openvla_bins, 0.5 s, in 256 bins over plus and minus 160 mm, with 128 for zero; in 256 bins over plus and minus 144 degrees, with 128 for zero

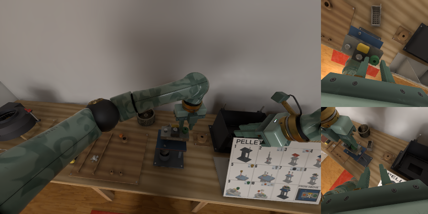R 283 83 429, -40 22 89, 79 -42 46, 27. L 108 87 524, -1 74 68, 99 -9 11, 33. Base. Camera 698, 0 -74 -67

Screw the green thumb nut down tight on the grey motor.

128 128 128 128 128 128 63 128 128 128 128 87 91 75 128 128 128
